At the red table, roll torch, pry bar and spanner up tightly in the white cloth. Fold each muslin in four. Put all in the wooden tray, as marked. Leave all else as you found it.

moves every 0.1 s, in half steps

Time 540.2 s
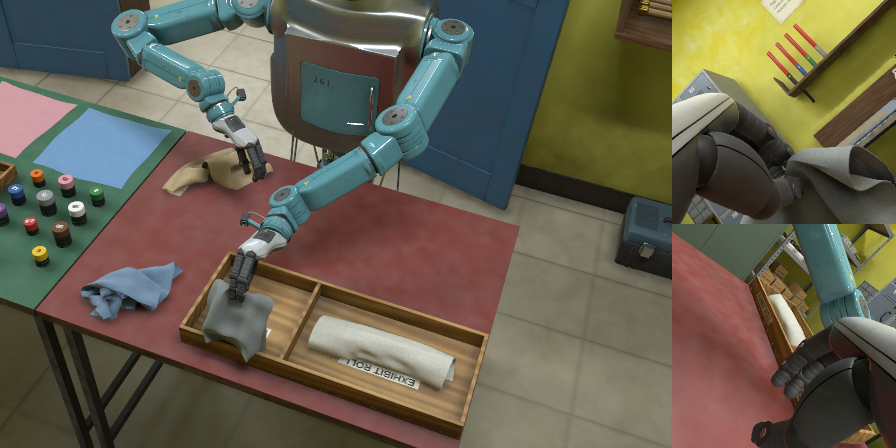C545 R470788579522594474558466426036t515522625i521572626m504572625e392752659 L472780480474564428521577560000t515459622i521444625m505443625e550742562

L506514521
L508512522
L508510522
L509510524
L509510524
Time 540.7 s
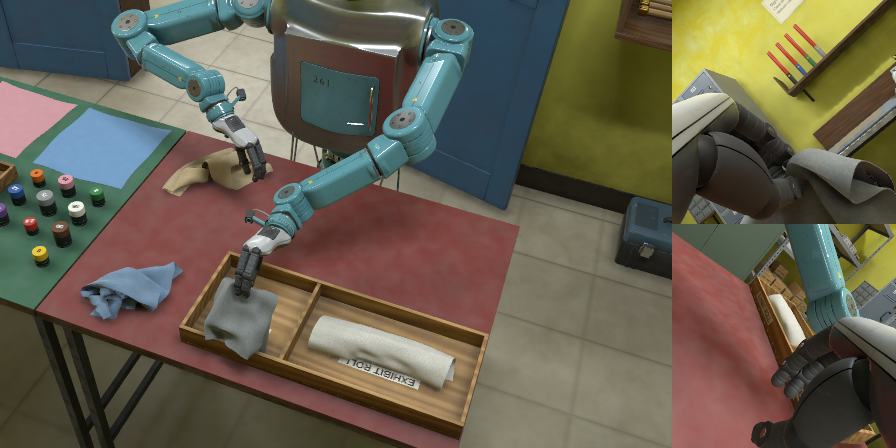C545 R470788579522594474558466426036t515522625i521572626m504572625e392752659 L474783486474564428521577560000t515459622i521444625m505443625e554742560

L509512524502500499500
L506516523506500498500
L508518522507500497500
L508518522507500497500
L509518524507500497500
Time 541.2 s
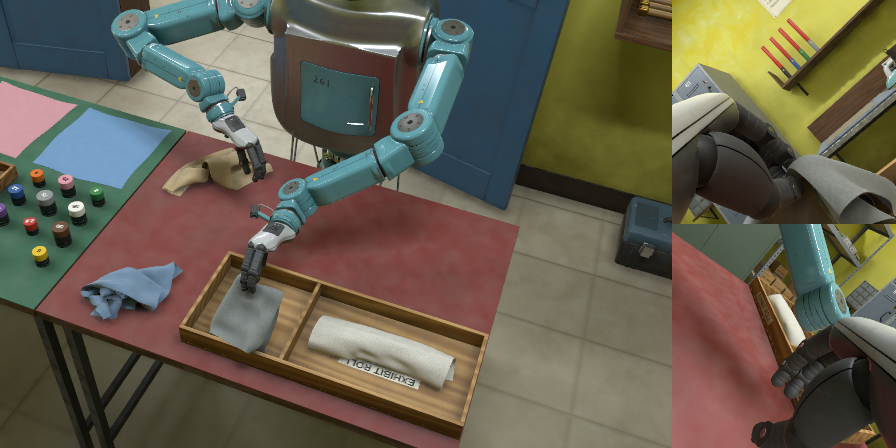C545 R470788579522594474558466426036t515522625i521572626m504572625e392752659 L476787492475567430523574564000t515459622i521444625m505443625e558742559

L510518522510500497500
L509518521510500497500
L506518521509500498500
L508520522507500497500
L508518522509500495500
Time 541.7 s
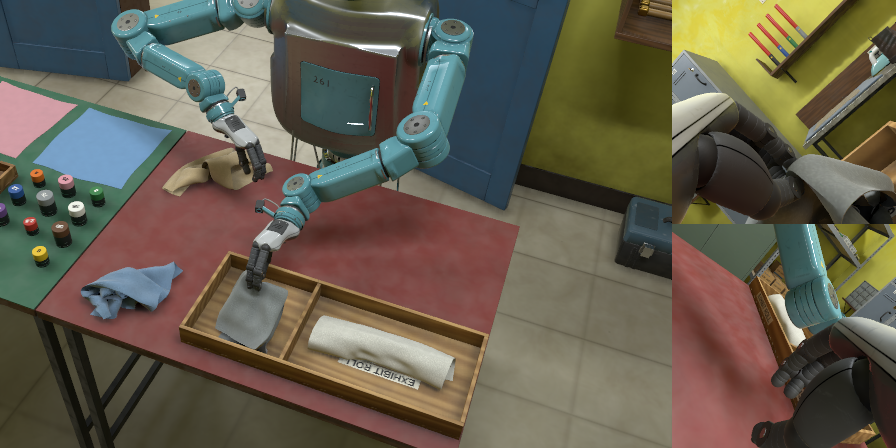C545 R470788579522594474558466426036t515522625i521572626m504572625e392752659 L478792499477573436525568569000t515459622i521444625m505443625e561743558

L507518518512500496500
L505518516512500496500
L504518515516500495500
L503518510518500493500
L503516507518500493500e499488498
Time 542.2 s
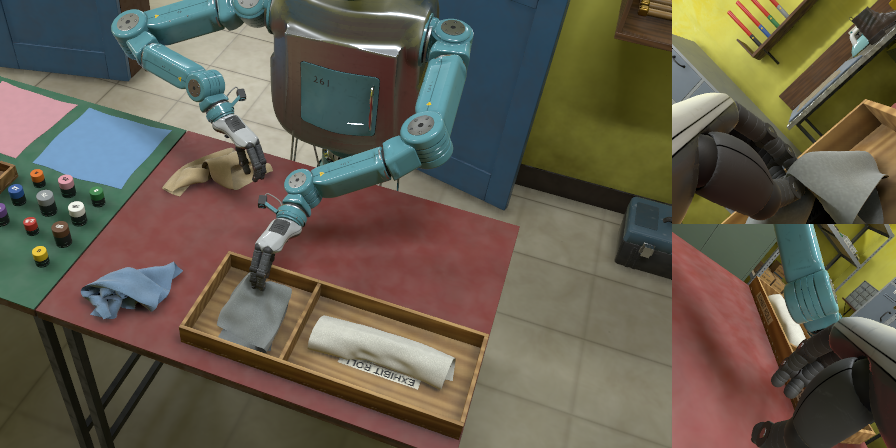C545 R470788579522594474558466426036t515522625i521572626m504572625e392752659 L480797503481582446528557577000t515459622i521444625m505443625e562742558

L502518506518500493500e497488500
L502518506521500494500e497490500
L503520507521500494500
L503518507518500493500
L503518507518500493500
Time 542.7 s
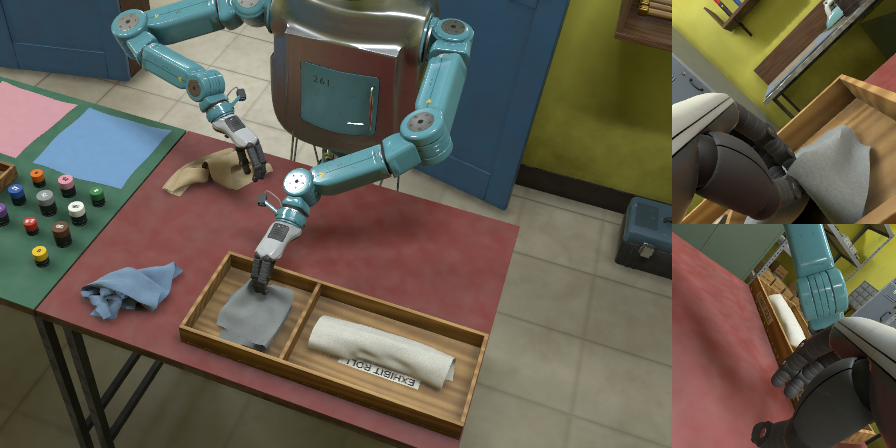C545 R470788579522594474558466426036t515522625i521572626m504572625e393752659 L481803505486591461531541586000t515459622i521444625m505443625e562740558

L501516507519500492500
L501516507518500493500
L502514506515500496500
L503512503510500497500
L500508503506500498500
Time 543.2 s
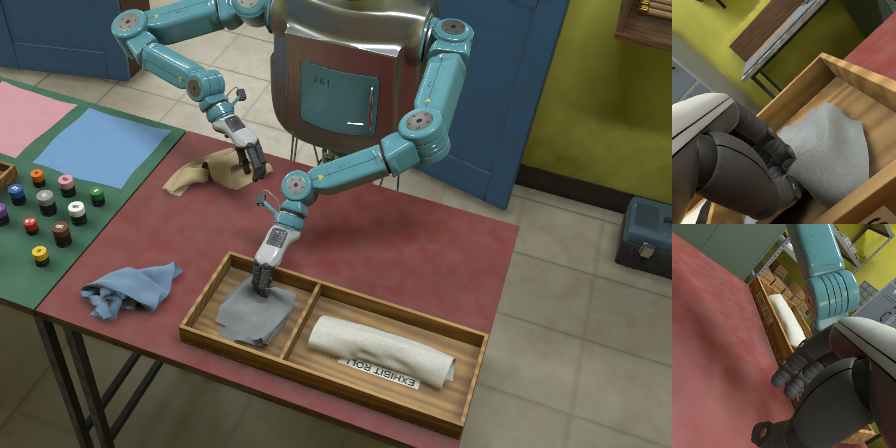C545 R470788579522594474558466426036t515522625i521572626m504572625e393752659 L482807507491596474532527591000t515459622i521444625m505443624e561740558

hold
hold
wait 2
L502498499502500499500t502490496i499508497
L503496500t502491497i499507498m500504499
L501494502504500499500t501495498i499504498m500502499
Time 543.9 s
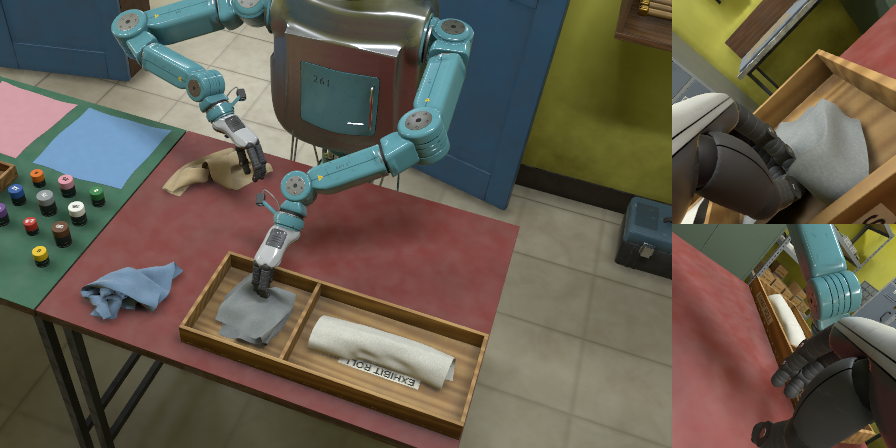C545 R470788579522594474558466426036t515522625i521572626m504572625e393752659 L482807508492597476533526591000t515459622i521444625m505444625e561740558

L501494502506500498500t501502501i500499500m499498500
L500492500506500498500t500513502i500490501m499490501
L500490503506500498500t500509502i501495501m500495501
L501486504504500499500t500512501i500491500m500492500
L501482504504500499500t500503500i500499500m500499500e503482497
